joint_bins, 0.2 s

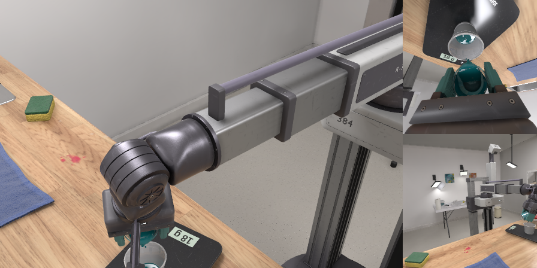R joints 5 121 111 -19 -99 114, 645 -113 124, -19 -31 -93, 86 -51 0, 56. Torso joints 714. Camera 888 279 621, -57 -59 -57, -72 69 0

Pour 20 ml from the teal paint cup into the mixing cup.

128 128 128 128 128 128 147 128
